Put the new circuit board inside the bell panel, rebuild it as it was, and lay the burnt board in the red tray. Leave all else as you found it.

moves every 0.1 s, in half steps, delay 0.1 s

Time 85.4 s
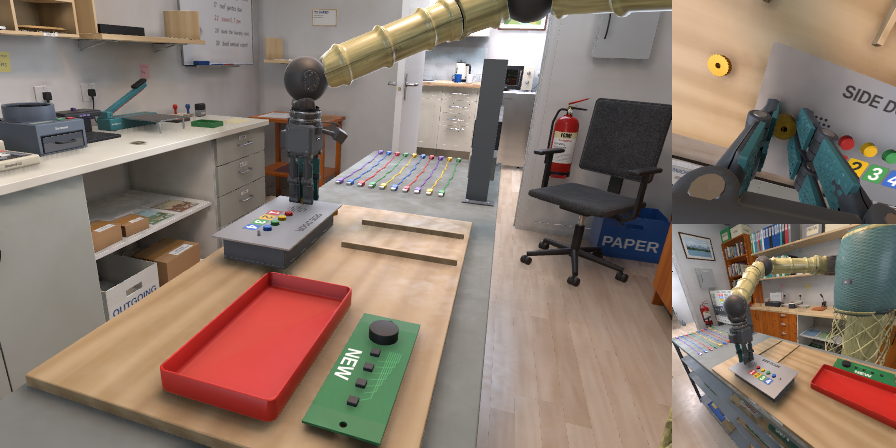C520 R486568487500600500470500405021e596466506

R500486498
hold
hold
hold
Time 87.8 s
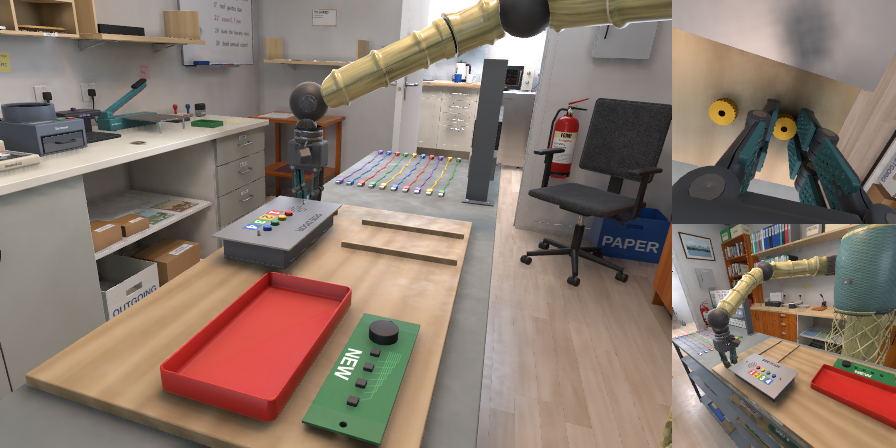C520 R486582512500600499406500534028e595473505

hold
R500496500
R500480500
R500462498502500502500
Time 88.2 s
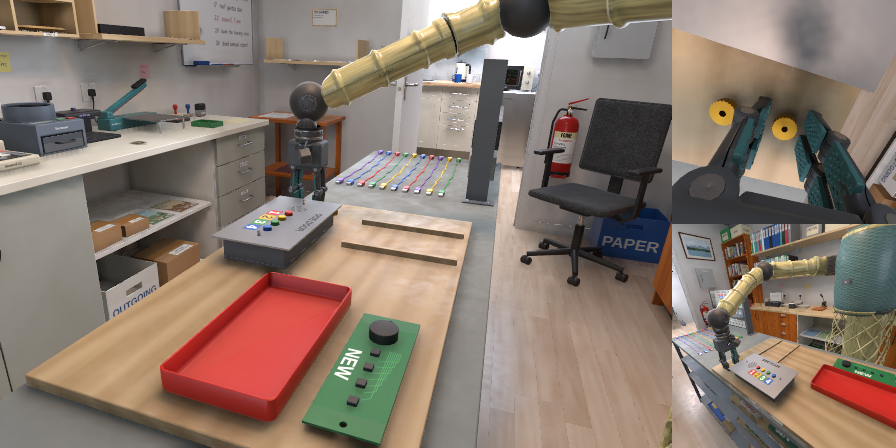C520 R486581512500600499406500534038e595473505

R504450491504500511500
R510444480508500523500
R519438470513500536500
R521436459515500546500
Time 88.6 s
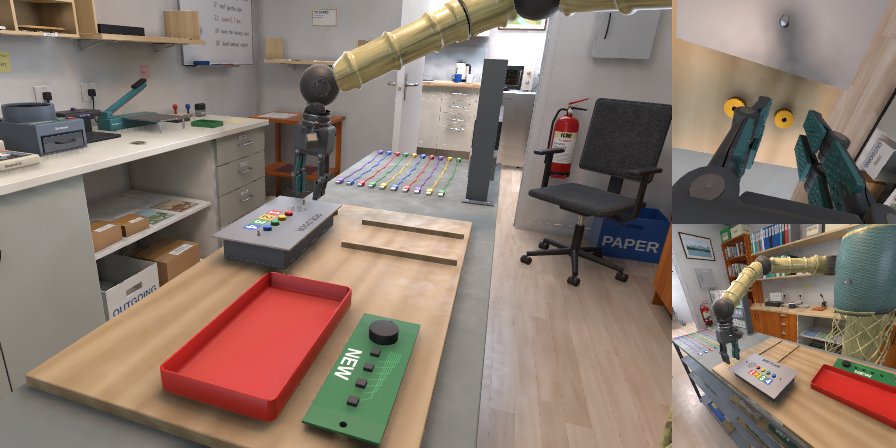C520 R487570509488599505407487533038e601464509

R521450449515500544500e568426528
R518468444514500540500e541432511
R513482440511500539500e532464510
R513492439511498535500e536506518
